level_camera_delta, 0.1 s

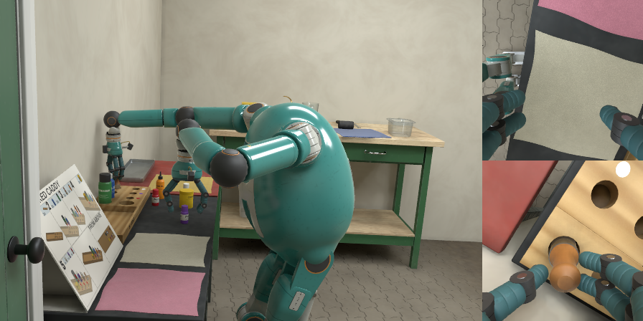R -492 574 2161, 4 100 1, 61 -1 -79, 26, tips 0 -22 146, 12 23 147, -12 19 146. L -141 501 1555, -1 100 0, -98 -1 -21, 69, tips 0 44 145, 12 -42 146, -12 -42 146. Base. Camera 1461, 1 22 98, 100 -5 0

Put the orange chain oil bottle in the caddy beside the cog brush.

R500500500500500500502t500499500i500499500m500502501 L500500500500500500501t500501501i500500500m500500500
